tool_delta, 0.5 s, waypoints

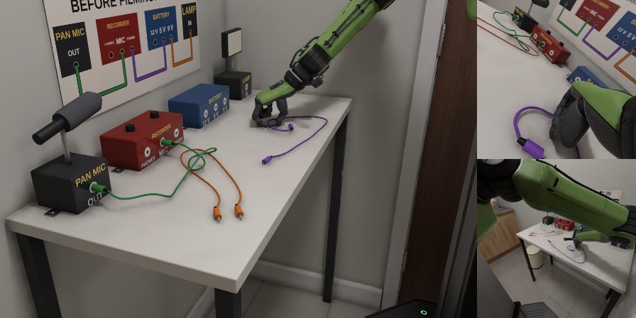R 70 422 1148, -12 99 1, -99 -12 -6, 0, tips 18 38 106, 19 51 108, 7 45 63, -10 43 56. Base. Camera 419, -1 41 91, 100 2 0

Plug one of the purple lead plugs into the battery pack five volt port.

R497506500495493463501t500503498i501496498m500499503r500499503 B500500500
